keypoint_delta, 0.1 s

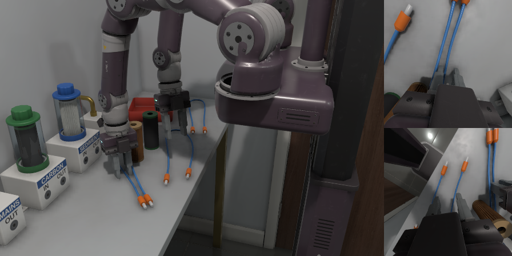R -46 479 944, 10 98 -18, -89 1 -45, 40. L -199 569 871, 5 99 -9, -86 0 -50, 24. Base. Camera 1382, 0 44 90, 100 0 0

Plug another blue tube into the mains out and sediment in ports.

R500500500 L499500500521500512480500488 B500500500
